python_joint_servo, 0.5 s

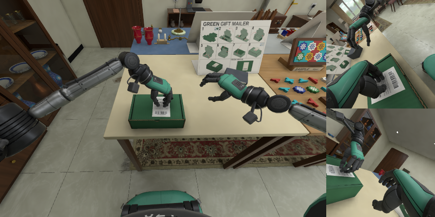R joints -1 77 -9 123 105 -7 -37, 502 -207 942, 50 40 -77, 61 47 64, 52, tips 15 13 124, 21 80 125, 4 80 125, -12 81 122, -27 83 109. L joints 70 28 -65 91 86 -70 -35, 487 -18 888, 0 2 -100, -2 100 2, 12, tips 15 -33 124, 21 -60 125, 4 -61 125, -13 -61 122, -27 -64 109. Torso joints 237. Base. Head -3 43. Camera 139 -4 1283, 63 -4 -77, -5 -100 1
right.servo_j([-0.022, 1.338, -0.157, 2.139, 1.839, -0.120, -0.641])
right.gripper.move(0.052)
right.move_thumb(0.015, 0.013, 0.124)
right.move_index(0.021, 0.080, 0.125)
right.move_middle(0.004, 0.080, 0.125)
right.move_ring(-0.012, 0.081, 0.122)
right.move_little(-0.027, 0.083, 0.109)
left.servo_j([1.218, 0.493, -1.141, 1.588, 1.500, -1.222, -0.616])
left.gripper.move(0.012)
left.move_thumb(0.015, -0.033, 0.124)
left.move_index(0.021, -0.060, 0.125)
left.move_middle(0.004, -0.061, 0.125)
left.move_ring(-0.013, -0.061, 0.122)
left.move_little(-0.027, -0.064, 0.109)
torso.move(0.237)
base.move(0.000, 0.000, 0.000)
head.move(-0.052, 0.752)

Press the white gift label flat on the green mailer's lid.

right.servo_j([-0.011, 1.345, -0.170, 2.141, 1.834, -0.114, -0.630])
right.move_middle(0.004, 0.081, 0.125)
left.servo_j([1.196, 0.493, -1.150, 1.579, 1.487, -1.202, -0.633])
left.gripper.move(0.013)
left.move_index(0.021, -0.061, 0.125)
left.move_little(-0.028, -0.063, 0.109)
head.move(-0.049, 0.753)
